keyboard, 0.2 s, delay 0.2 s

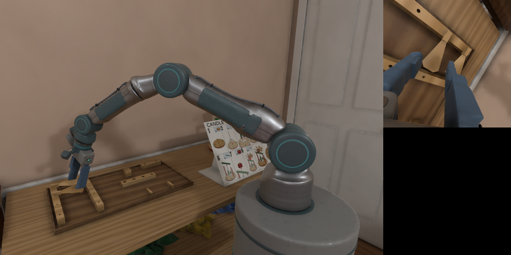R -481 425 837, -39 92 5, -72 -34 60, 52. Base. Camera 507, 0 25 97, 100 0 0

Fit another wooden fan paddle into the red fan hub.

> d1 f10 s1
